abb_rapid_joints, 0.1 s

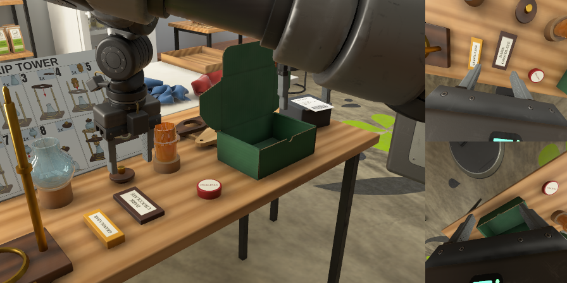R joints 122 2 -112 113 -57 24 -138, 409 -16 197, -6 2 -100, 34 94 0, 97. L joints 114 45 -125 107 -65 6 148, 531 355 132, 12 0 -99, -2 -100 0, 64. Torso joints 683. Base. Camera -74 674 476, 68 -60 -42, -66 -75 -1
T_ROB_R: MoveAbsJ [121.6,2.0,-111.8,113.1,-56.7,24.1,-138.1], vmax, fine, tool0;
T_ROB_R: g_MoveTo 97.0;
T_ROB_L: MoveAbsJ [114.4,45.3,-124.8,106.5,-65.4,6.0,147.5], vmax, fine, tool0;
T_ROB_L: g_MoveTo 63.9;
Set_torso [683.1];
Set_base [0.0,0.0,0.0];

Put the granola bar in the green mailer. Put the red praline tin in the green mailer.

T_ROB_R: MoveAbsJ [118.7,-1.1,-111.5,106.0,-56.8,24.8,-130.9], vmax, fine, tool0;
T_ROB_R: g_MoveTo 93.0;
T_ROB_L: MoveAbsJ [108.1,54.1,-122.1,106.7,-62.6,-3.9,138.4], vmax, fine, tool0;
Set_torso [684.0];
